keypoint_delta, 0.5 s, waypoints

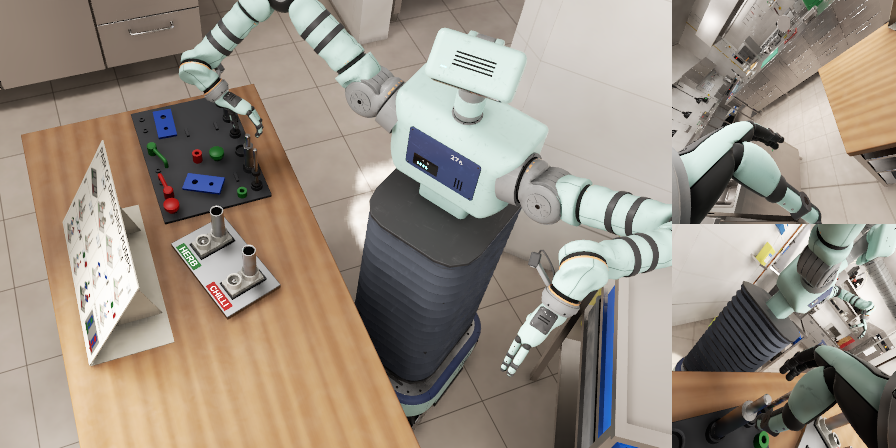R -145 1377 1304, 19 98 -10, 86 -21 -45, 57, tips 13 4 105, 18 74 106, 4 73 106. L 406 1178 597, 0 100 0, 62 0 79, 81, tips 13 10 103, 18 -89 104, 3 -90 105. Base. Camera 1544, 5 81 59, 100 -6 0

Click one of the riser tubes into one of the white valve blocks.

R500542499513497493488503506t500508500i499493500m500491500 L500500500500499500500499500 B500500500
